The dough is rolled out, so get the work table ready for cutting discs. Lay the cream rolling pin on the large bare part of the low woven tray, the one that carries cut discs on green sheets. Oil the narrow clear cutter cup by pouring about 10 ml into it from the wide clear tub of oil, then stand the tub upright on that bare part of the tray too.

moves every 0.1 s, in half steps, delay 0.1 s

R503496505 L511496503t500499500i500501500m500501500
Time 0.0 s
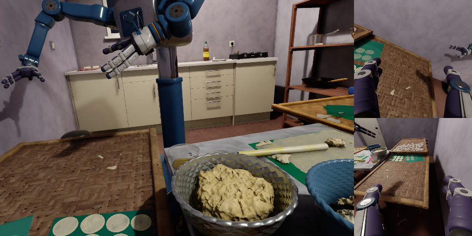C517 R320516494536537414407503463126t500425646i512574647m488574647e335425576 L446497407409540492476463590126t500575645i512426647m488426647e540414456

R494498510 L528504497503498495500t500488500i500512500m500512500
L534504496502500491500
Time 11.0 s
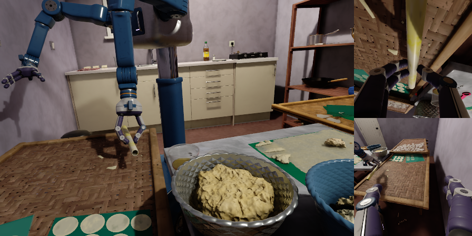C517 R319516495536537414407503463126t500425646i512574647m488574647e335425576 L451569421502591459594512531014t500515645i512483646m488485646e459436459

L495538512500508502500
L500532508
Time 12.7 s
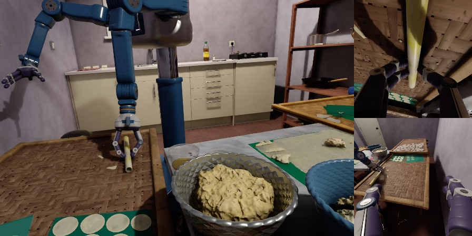C517 R319516495536537414407503463126t500425646i512574647m488574647e335425576 L447581423498591459596513524018t500518645i512482647m488485646e458447460

Lt500509500i500490500m500489500
Lt500510500
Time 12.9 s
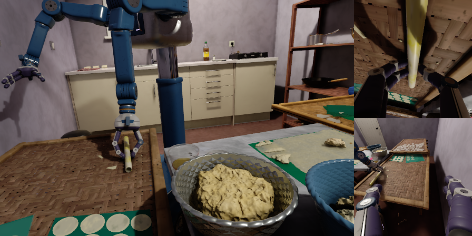C517 R319516495536537414407503463126t500425646i512574647m488574647e335425576 L447581423498591459596513524024t500521645i512478647m488481646e458447460

L510498506t500507500i500495500
Li500499500
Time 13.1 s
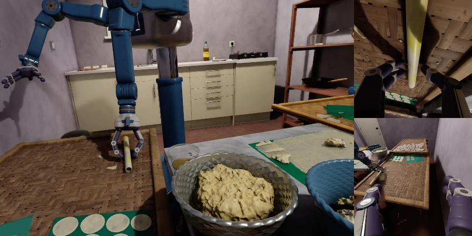C517 R319516495536537414407503463126t500425646i512574647m488574647e335425576 L447582423498591459596513524036t500527645i512473647m488475646e458447460

hold
hold
L511488503t500512500i500488500m500488500
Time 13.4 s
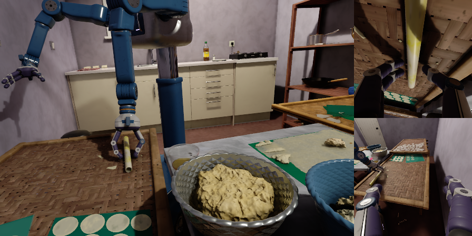C517 R319516495536537414407503463126t500425646i512574647m488574647e335425576 L447582423498591459596513524037t500528645i512473647m488474646e458447460

L515476502t500524500i500476500m500476500
L518462499t500535500i500467500m500466500
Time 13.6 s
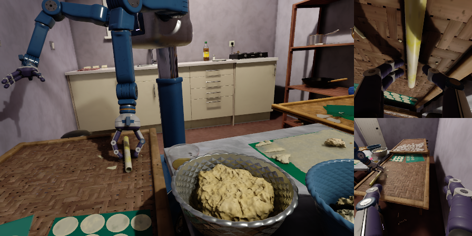C517 R319516495536537414407503463126t500425646i512574647m488574647e335425576 L448580422498591459596513525048t500534646i512468647m488468647e458445459

L522454497499500496500t500533500i500471500m500469500
L533446492
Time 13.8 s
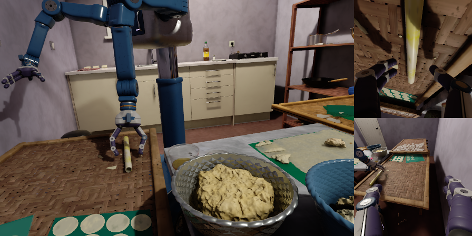C517 R319516495536537414407503463126t500425646i512574647m488574647e335425576 L449576422498591459596513524092t500556646i512447648m488447647e459440458

L546440486499498496500i500487499m500488499
L564444477497498495500i500493499
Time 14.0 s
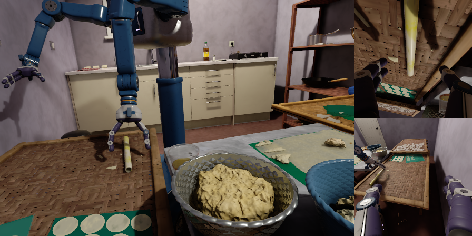C517 R319516495536537414407503463126t500425646i512574647m488574647e335425576 L452570420499591459596512524118t500570646i512435647m488434647e463434456

L579448470496500493500t500501500
L586458466498500490500
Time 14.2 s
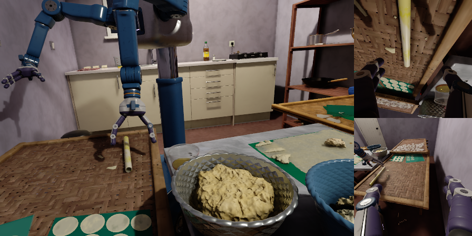C517 R319516495536537414407503463126t500425646i512574647m488574647e335425576 L459564417501591458596510525123t500571646i512431647m488431647e471428453

L588464465498498490500
L583470469498498492500
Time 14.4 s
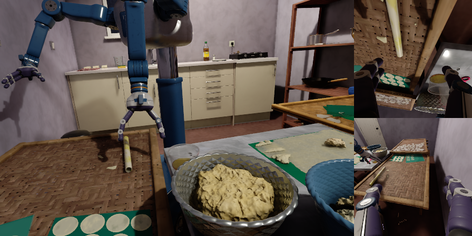C517 R319516495536537414407503463126t500425646i512574647m488574647e335425576 L468559412503590457597508524124t500572646i512430647m488430646e481425449

L577472470498498492500
L571474472496498493500
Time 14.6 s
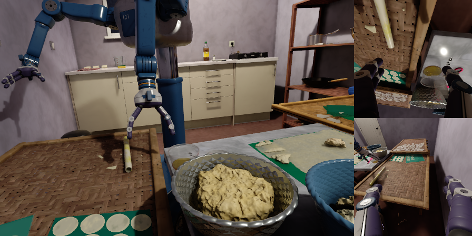C517 R319516495536537414407503463126t500425646i512574647m488574647e335425576 L476556409505590457597506525125t500572646i512430647m488430646e491423447

L564478477496498493500
L557482481498500492500
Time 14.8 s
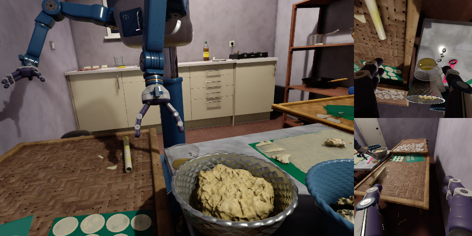C517 R319516495536537414407503463126t500425646i512574647m488574647e335425576 L483554405507589456597505525125t500572646i512430647m488430646e499422446

L549484483498500492500
L544484487
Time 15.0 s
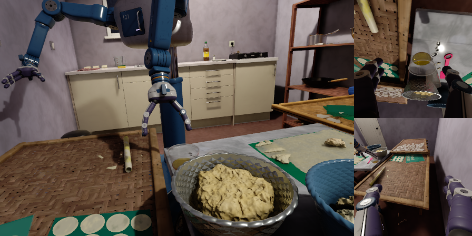C517 R319516495536537414407503463126t500425646i512574647m488574647e335425576 L489552403509589456597502525125t500572646i512430647m488430646e505421446

L537486491499498496500
L530492495499498496500
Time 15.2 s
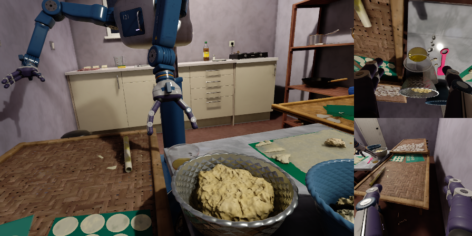C517 R319516495536537414407503463126t500425646i512574647m488574647e335425576 L492550401510589455597502525125t500572646i512430647m488430646e510420446

L522494497
L515496500
